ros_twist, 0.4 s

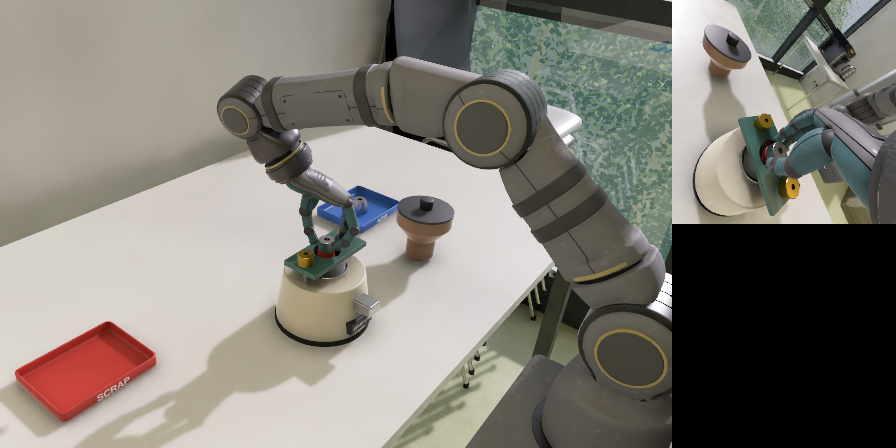R 472 -8 876, 0 0 -100, -86 -50 0, 21, tips 13 22 104, 20 55 106, 6 56 105. Base. Camera 27 594 1334, 50 -71 -50, -79 -61 6

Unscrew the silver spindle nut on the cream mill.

twist: {linear: {x: -0.002, y: 0.000, z: -0.001}, angular: {x: 0.00, y: 0.00, z: 0.04}}
gripper: {position: 0.001}
thumb: {thumb_x: 0.005, thumb_y: 0.051, thumb_z: -0.019}
index: {index_x: -0.004, index_y: -0.029, index_z: -0.012}
middle: {middle_x: -0.001, middle_y: -0.023, middle_z: -0.012}
cmd_vel: {linear: {x: 0.000, y: 0.000}, angular: {z: 0.000}}
